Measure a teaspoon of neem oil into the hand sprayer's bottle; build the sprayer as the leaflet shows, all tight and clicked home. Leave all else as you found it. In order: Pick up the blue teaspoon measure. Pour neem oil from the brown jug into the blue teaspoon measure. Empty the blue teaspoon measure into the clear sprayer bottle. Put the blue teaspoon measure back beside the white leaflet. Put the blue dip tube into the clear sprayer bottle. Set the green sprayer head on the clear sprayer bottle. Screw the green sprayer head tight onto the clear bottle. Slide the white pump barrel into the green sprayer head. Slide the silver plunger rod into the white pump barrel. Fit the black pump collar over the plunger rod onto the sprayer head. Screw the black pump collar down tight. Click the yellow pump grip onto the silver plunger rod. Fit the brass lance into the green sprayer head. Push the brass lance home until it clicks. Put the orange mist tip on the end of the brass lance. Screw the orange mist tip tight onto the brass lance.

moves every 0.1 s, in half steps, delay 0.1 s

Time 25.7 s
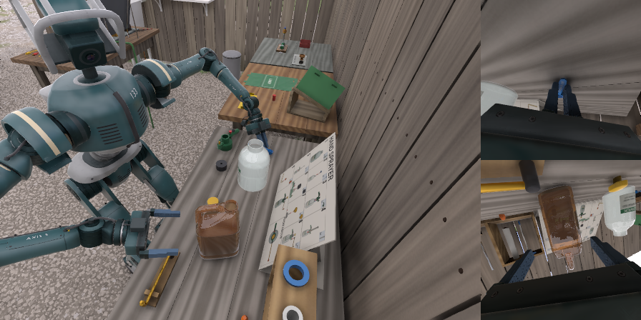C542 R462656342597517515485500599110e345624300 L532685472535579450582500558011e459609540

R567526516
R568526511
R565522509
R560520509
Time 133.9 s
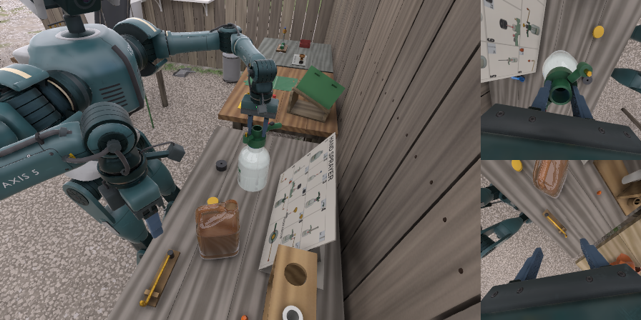C542 R456605317500600500572500431073e389565283 L516625418500600500403500524037e490570488

L501504501501512499500
L502506504500522500500
L500506503500528500500
L499508501500530500500
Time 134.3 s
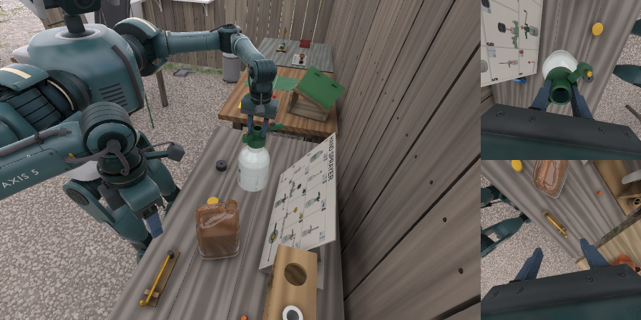C542 R455605317500600500572500431073e389565283 L516625418500600500405500532037e490570488

L497508500499530499500
L499508499499530499500
L501508499499530499500
L503510497500530500500
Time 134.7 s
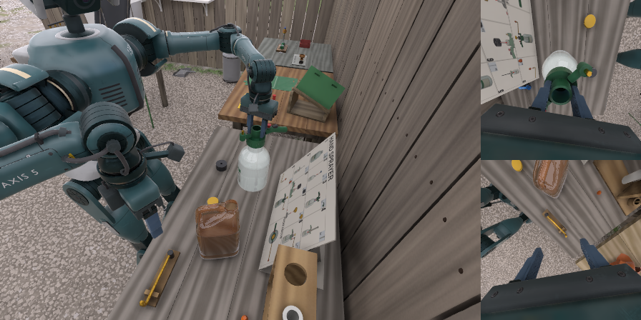C542 R455605317500600500572500431073e389565283 L516625418500600500414500551037e490570488

L504508498499530499500
L506508500499530499500
L504508501499528499500
L503508503499528499500
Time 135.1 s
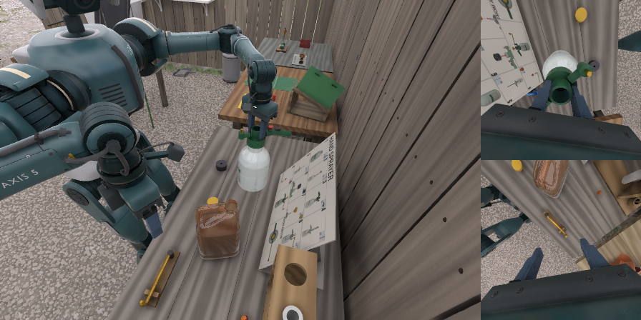C542 R455605317500600500572500431073e389565283 L516625418500600500427499568037e490570488

L504508504499530499500
L503508506499530499500
L500510503499530499500
L500510500499530499500
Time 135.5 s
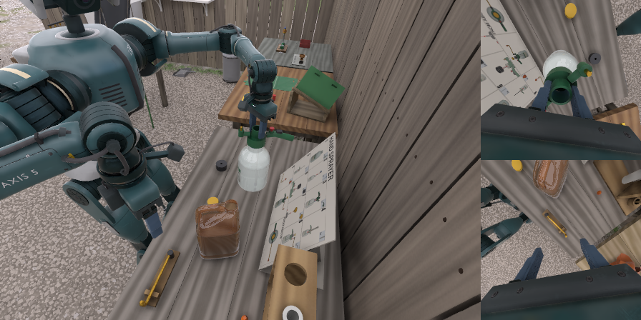C542 R455605317500600500572500431073e389565283 L516625418499600500442499582037e490571488

L500508500499530499500
L503508500499528499500
L503508500499518499500
hold
